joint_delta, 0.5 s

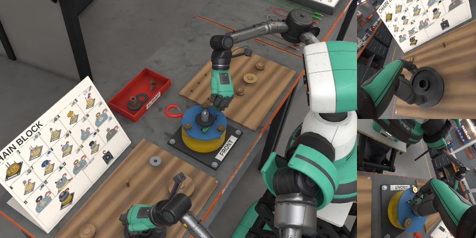R joints 107 34 -84 101 130 -76 -78, 403 16 1028, 15 16 -98, -76 66 0, 2, tips 16 34 124, 17 57 126, 7 45 62, -10 43 56, -22 42 51. L joints 134 120 -109 126 67 -76 26, 376 492 967, 0 -1 -100, -95 -32 0, 74, tips 15 -2 124, 24 -91 125, 7 -91 125, -10 -40 66, -22 -40 60. Torso joints 217. Base. Camera 23 837 2048, 35 -53 -77, -83 -56 0

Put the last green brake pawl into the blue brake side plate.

R489501499501499510493498t502512496i502487496m500500500r500500500l501499500 L500500500500501500500501t500500500i500500500m500500500r500500500l500500500 B500500500
